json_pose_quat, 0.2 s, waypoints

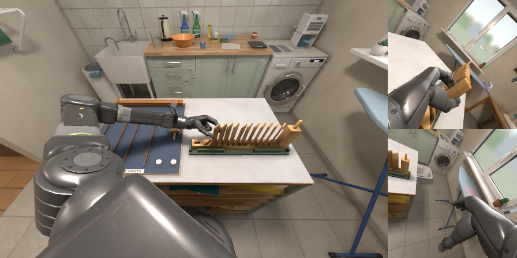R 316 -439 1193, 0 0 -100, 100 0 0, 96, tips 15 -12 123, 21 106 124, 4 106 125, -13 107 122, -28 104 102. L 405 188 979, -17 -98 -13, -99 17 0, 29, tips 16 -25 125, 24 -68 126, 7 -69 126, -10 -43 56, -22 -42 51. Base. Head 36 48. Camera 64 46 1412, 53 39 -75, 59 -81 -1
{"right": {"position": [0.316, -0.439, 1.193], "rotation": [0.000, -0.707, -0.707, 0.000], "gripper": 0.096, "thumb": [0.015, -0.012, 0.123], "index": [0.021, 0.106, 0.124], "middle": [0.004, 0.106, 0.125], "ring": [-0.013, 0.107, 0.122], "little": [-0.028, 0.104, 0.102]}, "left": {"position": [0.405, 0.188, 0.979], "rotation": [0.505, 0.483, -0.574, 0.426], "gripper": 0.029, "thumb": [0.016, -0.025, 0.125], "index": [0.024, -0.068, 0.126], "middle": [0.007, -0.069, 0.126], "ring": [-0.010, -0.043, 0.056], "little": [-0.022, -0.042, 0.051]}, "base": [0.000, 0.000, 0.000], "head": [0.627, 0.837]}

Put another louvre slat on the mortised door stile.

{"right": {"rotation": [0.000, -0.707, -0.707, -0.001]}, "left": {"position": [0.405, 0.188, 0.978], "rotation": [0.505, 0.484, -0.574, 0.425], "gripper": 0.031, "thumb": [0.016, -0.024, 0.125], "index": [0.024, -0.070, 0.125], "middle": [0.007, -0.071, 0.126], "ring": [-0.011, -0.043, 0.056]}, "head": [0.629, 0.837]}
